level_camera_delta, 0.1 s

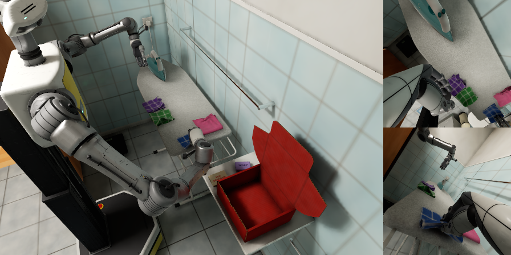R -47 941 864, -10 87 48, -19 -49 85, 0, tips 17 39 136, 25 53 135, 7 54 137, -11 51 131. L -327 738 1343, 36 38 -86, 15 -93 -34, 22, tips 15 -31 134, 25 -69 136, 7 -70 135, -11 -70 131. Base. Camera 999, -4 70 71, 100 6 0

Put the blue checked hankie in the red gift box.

R500492499499499500500t503521493i498491497m499492496r500501500 L500500500500500500501t500500500 B500500500
